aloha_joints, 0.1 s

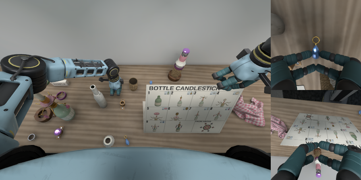R joints 54 90 -40 134 100 -100 -50, 333 -320 331, 0 0 -100, -9 100 0, 0, tips 1 1 132, 19 13 106, -19 13 106, -19 -13 105. L joints 76 22 -115 74 86 -56 -131, 492 114 25, 0 -3 -100, 99 -10 0, 15, tips 18 15 108, 19 -16 108, -19 -6 108, -19 7 108. Torso joints 777. Base. Head 0 60. Camera 120 -1 680, 50 0 -87, 0 -100 0
[1.329, 0.388, -2.009, 1.285, 1.502, -0.980, -2.280, 0.13, 0.018, 0.015, 0.108, 0.019, -0.016, 0.108, -0.019, -0.006, 0.108, -0.019, 0.007, 0.108, 0.947, 1.566, -0.694, 2.337, 1.742, -1.749, -0.876, 0.00, 0.001, 0.001, 0.132, 0.019, 0.013, 0.106, -0.019, 0.013, 0.106, -0.019, -0.013, 0.105, 0.777, 0.000, 0.000, 0.000, 0.001, 1.050]

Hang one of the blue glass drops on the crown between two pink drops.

[1.336, 0.392, -2.006, 1.294, 1.506, -0.988, -2.279, 0.10, 0.018, 0.014, 0.108, 0.019, -0.013, 0.107, -0.019, -0.005, 0.107, -0.019, 0.005, 0.107, 0.947, 1.565, -0.694, 2.336, 1.742, -1.750, -0.876, 0.00, 0.001, 0.000, 0.133, 0.019, 0.013, 0.106, -0.019, 0.013, 0.106, -0.019, -0.013, 0.105, 0.777, 0.000, 0.000, 0.000, 0.001, 1.049]
